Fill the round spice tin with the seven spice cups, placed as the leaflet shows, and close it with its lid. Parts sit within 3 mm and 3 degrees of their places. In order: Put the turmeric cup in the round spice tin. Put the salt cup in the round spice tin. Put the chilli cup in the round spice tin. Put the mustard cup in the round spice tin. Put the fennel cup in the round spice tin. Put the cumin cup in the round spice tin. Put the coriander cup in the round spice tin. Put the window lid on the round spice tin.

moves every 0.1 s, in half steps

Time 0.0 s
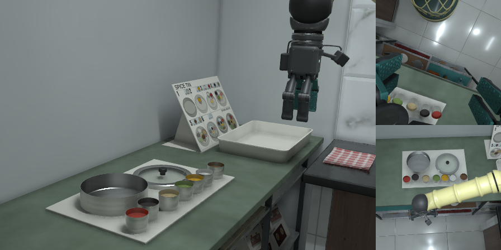C513 R562540469499600500460499408112e612443571

hold
B504500500
B515500500
B529500500
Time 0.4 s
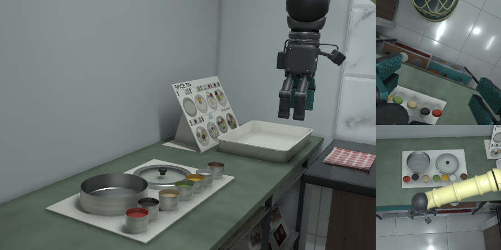C513 R559539470499600500460499408112e609443572

B540500500
B548500500
B552500500
B552500500
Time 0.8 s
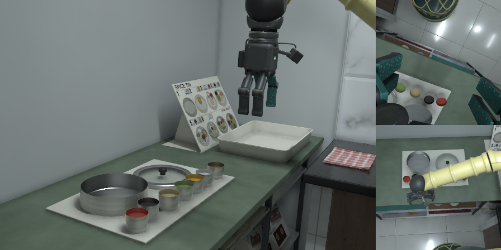C513 R539540479499600500460499408112e591443580

B547500500
B538500500
R504498498 B525500500
B511500500
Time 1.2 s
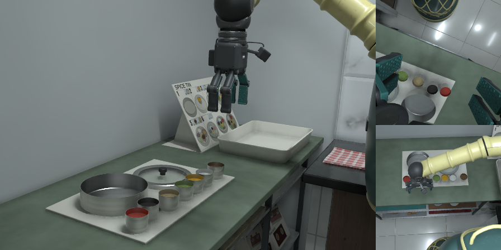C513 R525540485500600500460499408112e576443587

hold
hold
hold
hold
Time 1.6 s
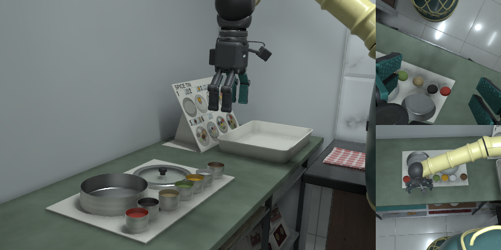C513 R525540485499600500460499408112e575443587

R496512517500508500460
R493524531500518500460
R487536550500528500460
R481546562500534500466
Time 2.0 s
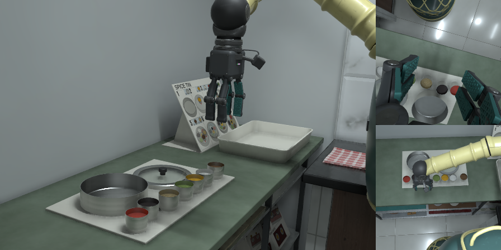C513 R524545491499600500449499414075e576444590

R480550567500538500500
R482548565500538500500
R482548568500538500500
R482550568500538500500e510506521
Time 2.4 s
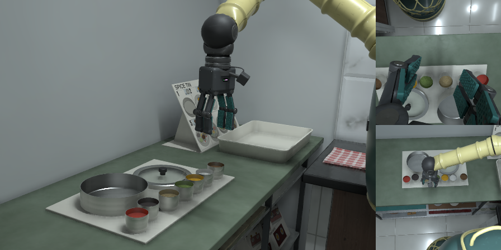C513 R519556506500600499426499433067e579447598

R480550567502538501500
R482548565503538499500
R482548565501538498500
R480548567500538500500
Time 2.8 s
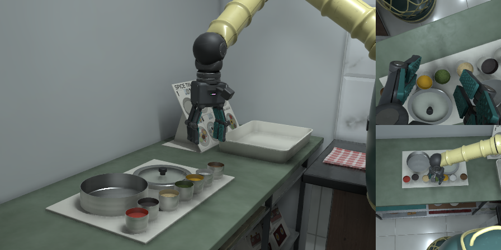C513 R514568523500600499408500460067e580449602

R480548567502538501500
R482550565502536501500
R484554562502538501500
R483556559500538500500
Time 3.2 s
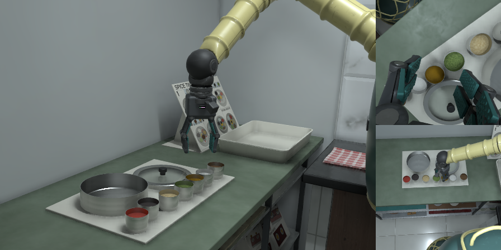C513 R510580537500600500401500489067e580453607

R484558555500538500500e491518503
R487562547502536501500
R492554529502528501500
R496540512502520501500
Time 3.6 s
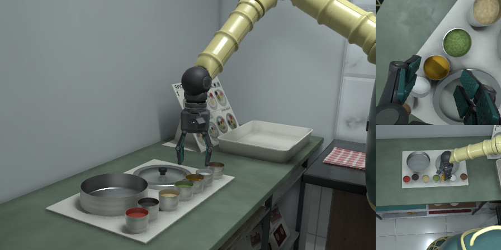C513 R508592546500600499401500513067e577458608

R499522504502512501500
hold
R501498498500500500500
hold
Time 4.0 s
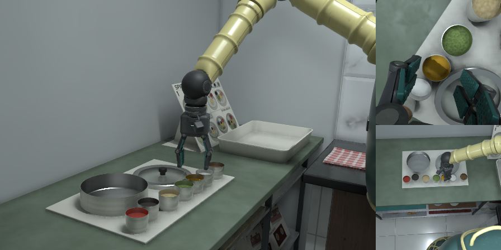C513 R508594546500600500401500517067e576459607

hold
R504500498
R508506496
R505532496
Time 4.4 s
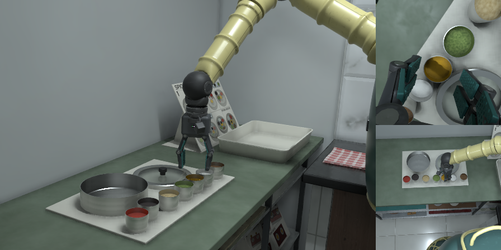C513 R509595545500600500401500516067e576459607

R501558498
R499552502
R500528500
R503510499
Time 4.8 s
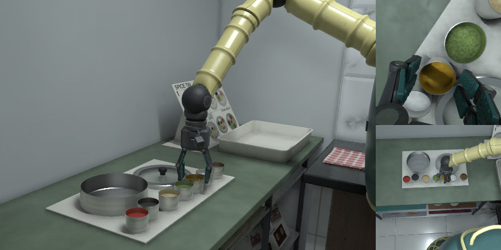C513 R508605546500600500401500516067e572464606

hold
hold
hold
hold
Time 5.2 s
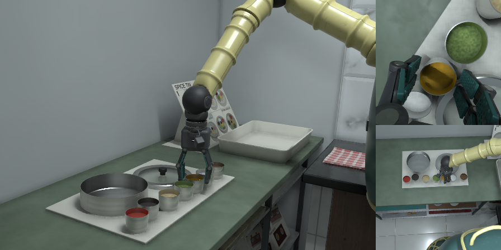C513 R509605546500600500401500516067e571465606

R501498498500500500483
hold
hold
hold
R500496500
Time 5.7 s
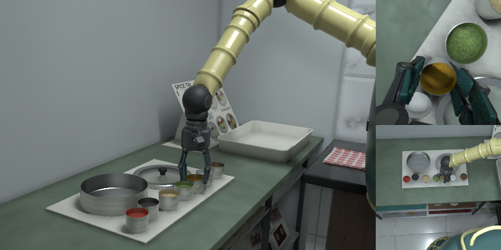C513 R509605546500600500401500516055e572464606

R498472499
R498442499e525466503
R495416497e534454504
R486408493e531460504
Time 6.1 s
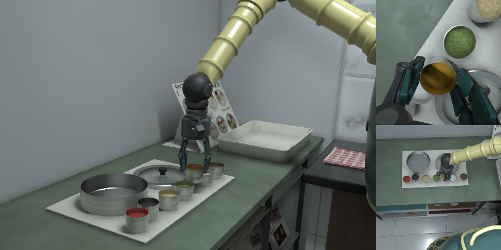C513 R509596545500600500401500516055e576458606

R455432481e501484488
R424466466e467512467
R406492457e447528454
R403500454
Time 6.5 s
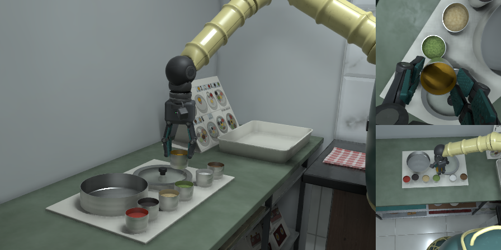C513 R494584539501600500401501516055e572459601

R405502454
R405502454
R403502454
R403504454
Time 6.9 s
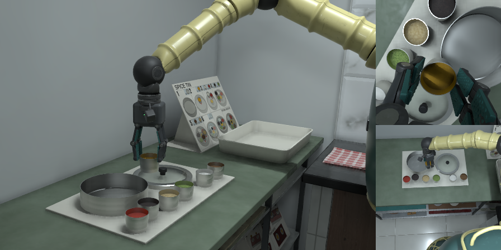C513 R473584529501600500401501516055e559469589

R404508455e448548435
R412514458e452548433
R434524469
R462532481
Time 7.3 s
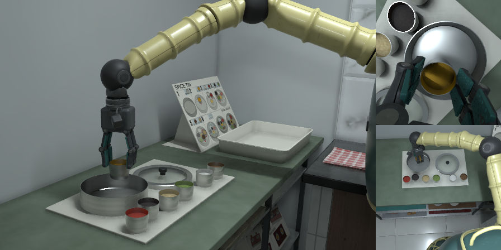C513 R455587520502600500401502517055e549480576

R485522494
hold
hold
R501500498
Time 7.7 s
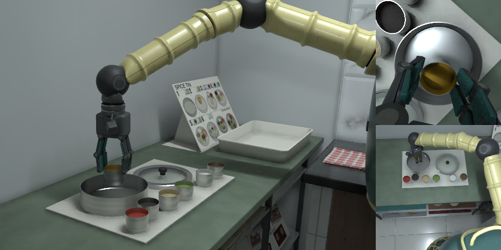C513 R453590520500600500401500517055e547482574

hold
hold
R499502504
R500508507
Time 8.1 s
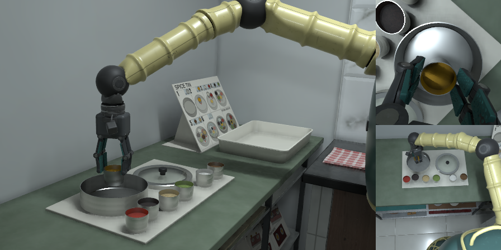C513 R453590520500600500401500516055e547483574

R499518504
R500528500
R501544498
R500554500
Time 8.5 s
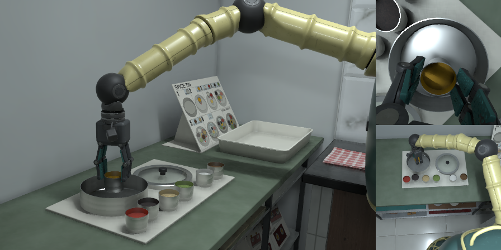C513 R453597520501600500401501517055e546487574

R500546500
R500528500
hold
hold
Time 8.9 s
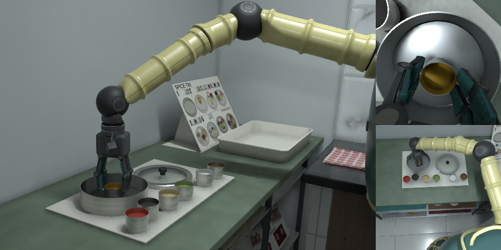C513 R453604520500600500401500517055e545491574

R500502500
hold
R500502500500500500510
R500502500500500500508
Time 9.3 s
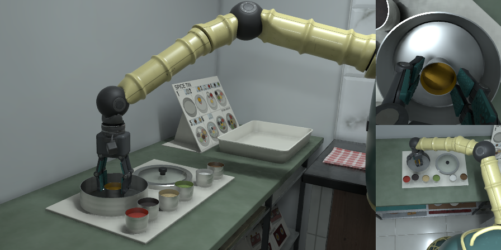C513 R453604520500600500401500517063e545491574

hold
hold
R502492501
R503470502502506501500
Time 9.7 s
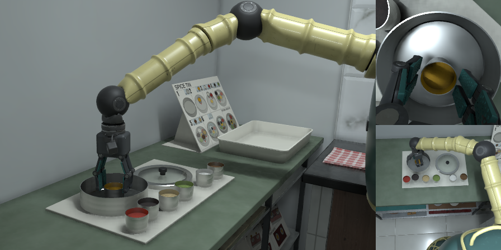C513 R453603520500600500401500517064e545491574

R511448505500512500500e514454505
R540450523500518500500
R572466543500524500500
R589484557500526500500
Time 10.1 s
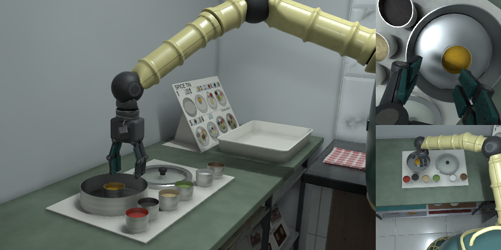C513 R464594527499600500405499532064e551478580

R593496559500526500500
R593500555499526497500e551444550
R593500555499526497500e550446544
R595500556499526497500e552450544
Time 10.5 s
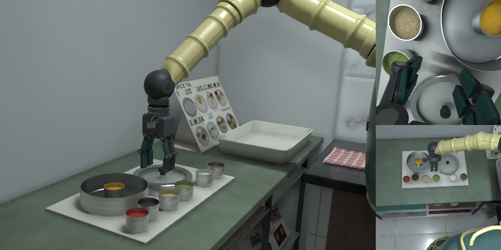C513 R484594539499600500413499550064e562465592

R595502559499526497500
R594502558501526498500
R593500555501526498500
R594500553499526497500e554456530
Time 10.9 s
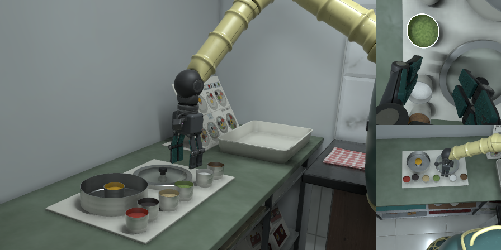C513 R504594552499600500425500566064e574455601

R589502554499524497500
R573508546501520498500
R553514532501514498500
R527510514501508498500
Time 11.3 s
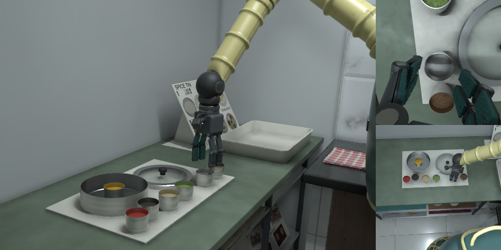C513 R519596561500600500434500576064e583448605

hold
R500500500
hold
hold
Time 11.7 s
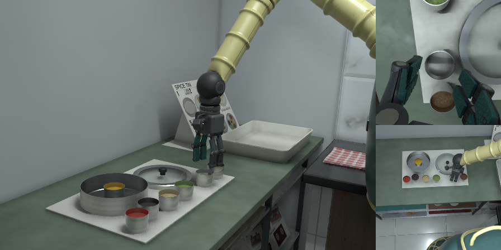C513 R519596561500600500435500576064e584448605

hold
R501524498500500500504
R500546500
R500544500
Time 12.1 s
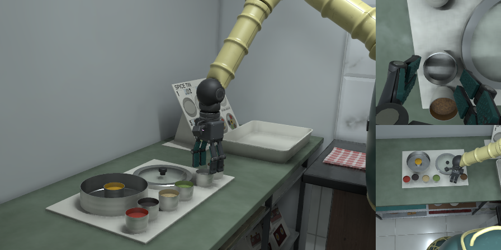C513 R519603561500600500435500576068e581451605

R500526500
R501510498
hold
R500500500
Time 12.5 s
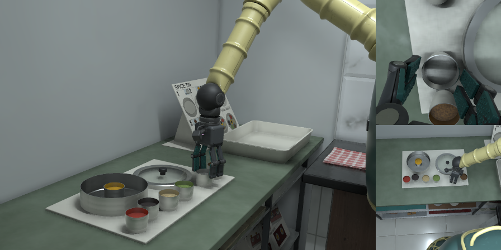C513 R519605561500600500435500576068e579453604

hold
hold
hold
R500500500500500500483
R500500500
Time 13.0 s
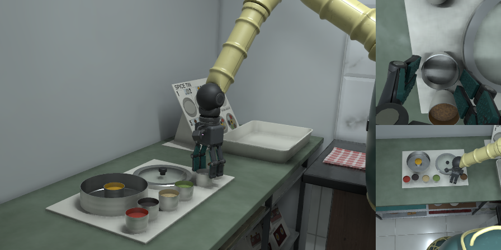C513 R519605561500600500435500576066e579453604

hold
hold
R501484498500502500500e506488495
R501460498500506500500e521472498
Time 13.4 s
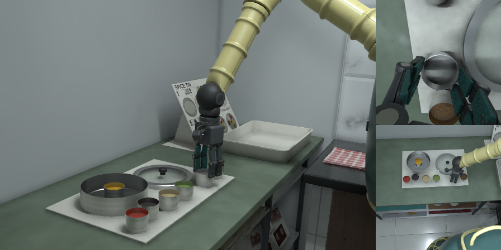C513 R519604561500600500435500576056e579452604

R490436493500512500500e527466499
R474424485500516500500e525466493
R451436473501518498500
R426464463501520498500
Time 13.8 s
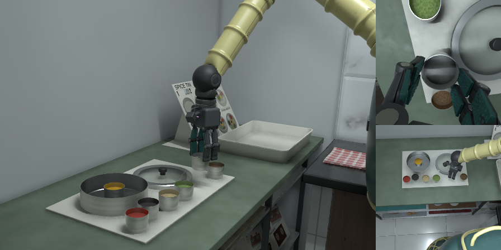C513 R514590558500600500444500583056e583445602

R412488456500520500500
R408500453499520502500
R410500454501520503500e444526447
R411500453501520503500e445528442
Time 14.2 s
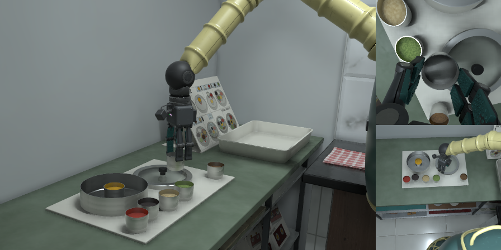C513 R494588548501600500458500591056e572451592

R409500452501520503500e446532445
R408502453500520500500e447536446
R408502453499520502500
R410502454501520503500
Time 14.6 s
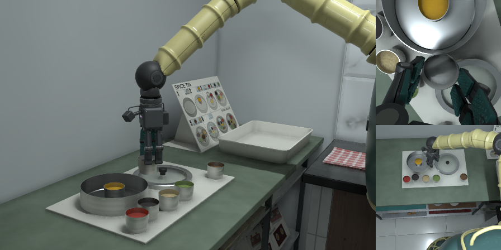C513 R476588539501600500471501596056e560459580

R410500454501520503500
R409500452501520503500
R408502453502520501500
R410504454502520501500e455572449
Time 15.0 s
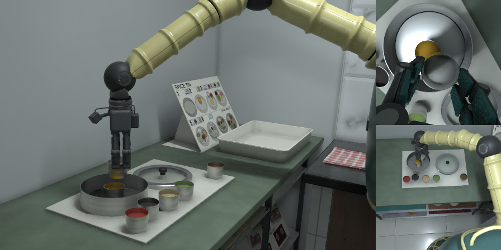C513 R454588527501600500488501599056e549471567

R421506460501518503500e462570459
R442510472501512503500e473558469
R467508482501508503500e484538484
R487504494
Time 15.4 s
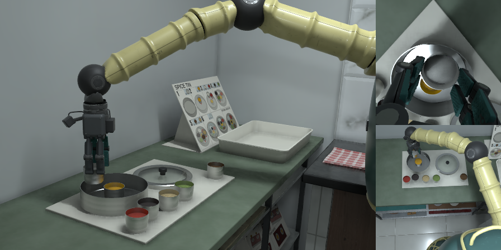C513 R441590520501600500499500600056e543484560

hold
hold
hold
R500504500
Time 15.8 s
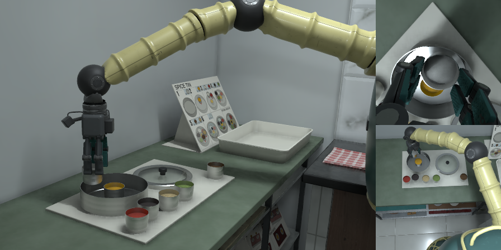C513 R440590520500600500499500600056e543484560

R501508503
R501518503
R502528501
R501544498
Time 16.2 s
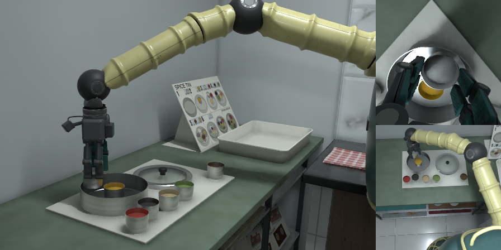C513 R440594521500600500499500600056e542487561

R501554498
R501546498
R500526500
R502510501
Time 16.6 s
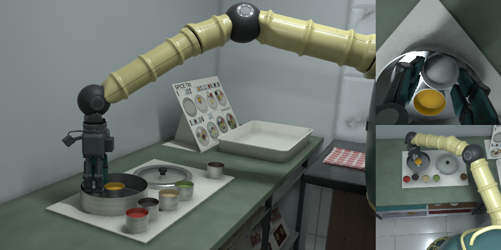C513 R440603521501600500499500600056e540493560

hold
hold
hold
R498500499500500500510
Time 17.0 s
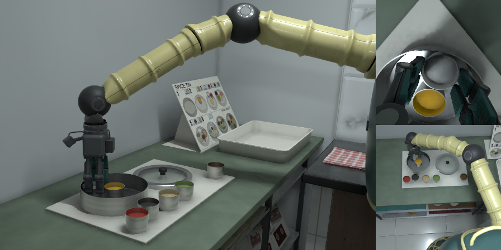C513 R441604521500600500499500600056e540493561

R498500499500500500507
hold
hold
R501492498500496500500
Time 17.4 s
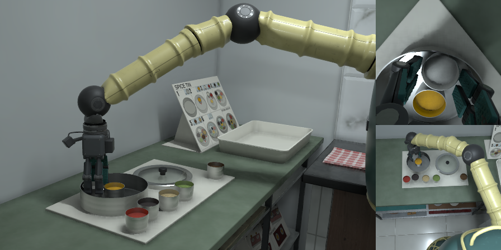C513 R440604521500600500498500600063e540493560

R501478498500488500500
R505464493500480500500
R512456486500472500500
R522462472500466500500e510464500
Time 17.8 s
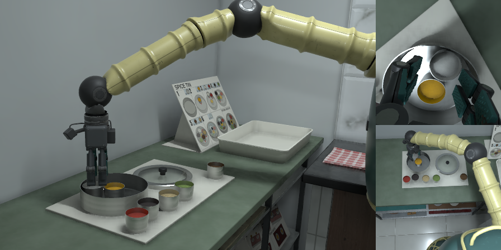C513 R442596518500600500481500598063e542489562

R531474456500464500500
R540490445500464500500
R543496445500466500500
R543500445498466499500
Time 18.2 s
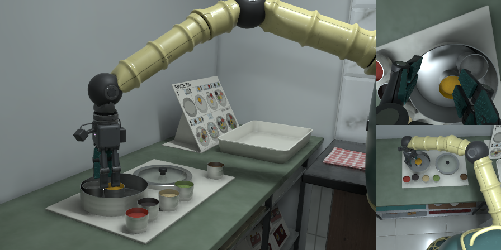C513 R451594507500600500455500589063e544482561

R543500445498464499500
R543500445500464500500
R543500445501466498500e501486484
R543502445499466497500e501488484
